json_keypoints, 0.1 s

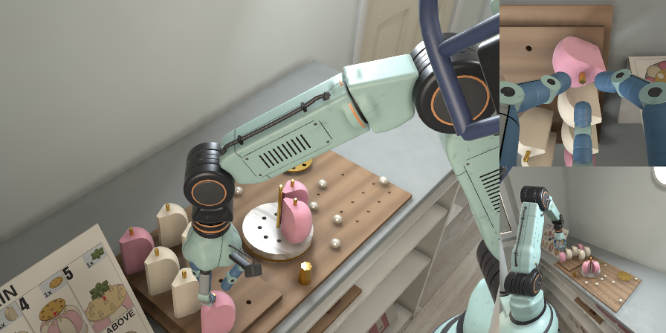R 363 306 165, -1 1 -100, 51 86 0, 27, tips 0 -21 147, 19 11 146, -18 11 146. Base. Camera -87 742 970, 50 -58 -65, -75 -67 2
{"arm": {"points": [363.8, 305.3, 285.0, 351.0, 285.9, 165.0, 374.9, 325.9, 165.0], "thumb": [0.0, -21.2, 146.6], "index": [18.7, 10.5, 146.4], "middle": [-18.4, 10.6, 146.1]}, "base": [0.0, 0.0, 0.000]}

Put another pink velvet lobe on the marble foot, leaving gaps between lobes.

{"arm": {"points": [365.2, 305.5, 268.0, 354.5, 289.9, 148.0, 374.1, 322.6, 148.0], "thumb": [0.0, -16.2, 146.6], "index": [14.7, 8.5, 146.4], "middle": [-15.4, 8.6, 146.1]}}
